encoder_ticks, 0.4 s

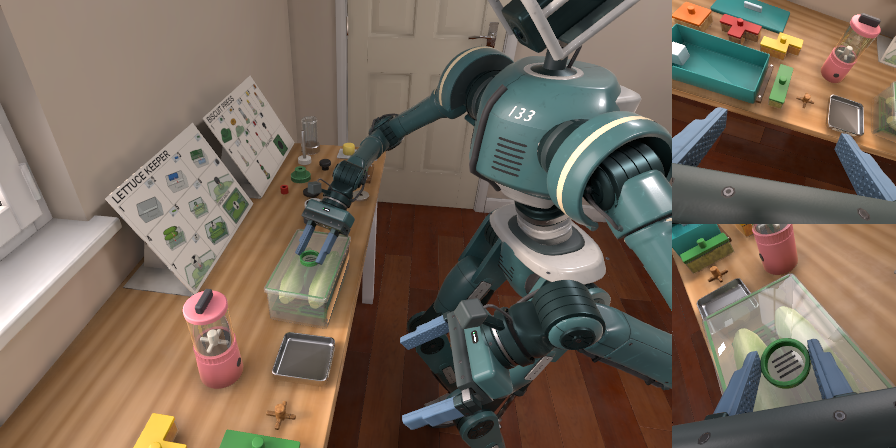R joints 33 45 -55 115 -144 46 20, 486 -87 111, 58 52 -62, 67 -74 0, 47. L joints -16 56 31 126 -108 67 -2, 436 377 252, 72 -27 -64, -33 -94 2, 110. Torso joints 419. Base. Camera 616 717 761, -19 -80 -57, -97 24 -2
2418,2558,1422,3359,412,2567,2275,47,1869,2687,2405,3481,817,2814,2023,110,419,0,0,2048

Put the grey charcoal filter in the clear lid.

2420,2560,1424,3363,414,2571,2276,66,1869,2687,2405,3481,816,2814,2023,110,419,0,0,2048
